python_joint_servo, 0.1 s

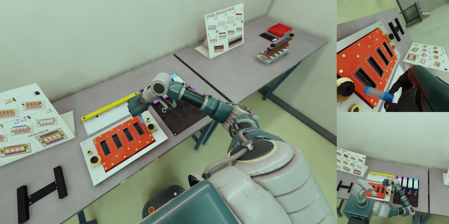R joints 28 43 -35 110 71 -67 -64, 496 -89 999, 39 4 -92, -10 100 0, 6, tips 15 31 124, 16 59 126, 7 45 63, -10 43 56, -22 42 50. Torso joints 832. Base. Head -30 56. Camera 115 -40 1541, 48 -28 -83, -50 -87 0
arm.servo_j([0.487, 0.746, -0.608, 1.928, 1.247, -1.174, -1.115])
arm.gripper.move(0.006)
arm.move_thumb(0.015, 0.031, 0.124)
arm.move_index(0.016, 0.059, 0.126)
arm.move_middle(0.007, 0.045, 0.063)
arm.move_ring(-0.010, 0.043, 0.056)
arm.move_little(-0.022, 0.042, 0.050)
torso.move(0.832)
base.move(0.000, 0.000, 0.000)
head.move(-0.521, 0.979)

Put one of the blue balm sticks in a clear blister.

arm.servo_j([0.600, 0.609, -0.698, 1.850, 1.229, -1.302, -0.970])
arm.gripper.move(0.000)
arm.move_thumb(0.016, 0.047, 0.119)
arm.move_index(0.018, 0.045, 0.121)
arm.move_ring(-0.011, 0.043, 0.056)
head.move(-0.518, 0.977)
